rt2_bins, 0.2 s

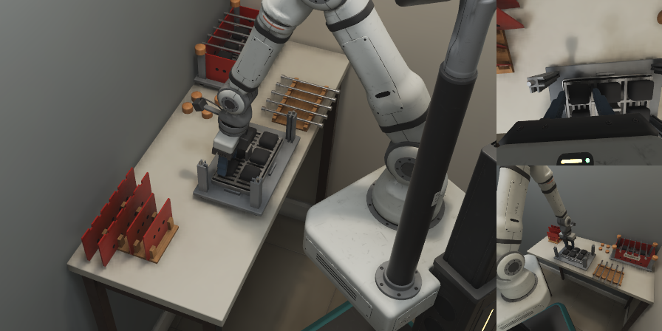R 422 219 77, 11 7 -99, 55 -83 0, 52. Base. Camera -520 819 1271, 56 -39 -73, -57 -82 0

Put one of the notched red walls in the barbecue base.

0 128 128 152 125 128 135 134 128 128 128
